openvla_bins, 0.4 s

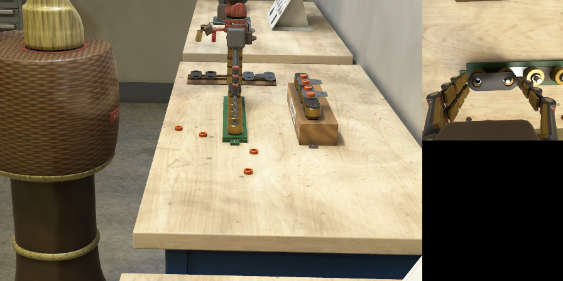R 70 -164 2095, -1 94 34, -1 34 -94, 100. Base. Camera 623, 1 -94 -34

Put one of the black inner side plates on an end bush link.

128 135 131 128 128 128 177 128 128 128
